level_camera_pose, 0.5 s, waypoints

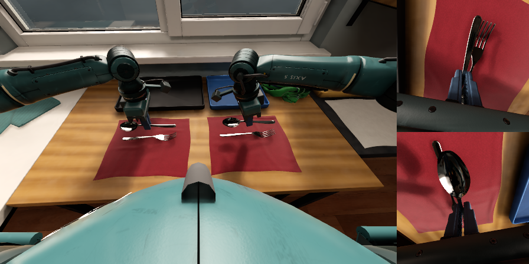R 174 377 347, 31 95 2, -8 1 100, 6. L -174 378 332, 0 100 -1, 7 -1 -100, 6. Base. Head 0 52. Camera 432, 0 78 62, 100 0 0
R543594337531595502492501600006 L457595333500600499507499400006 B500500500 E500500

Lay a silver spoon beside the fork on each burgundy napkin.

R543599337532595501497500600000 L457599333500600499503499400000
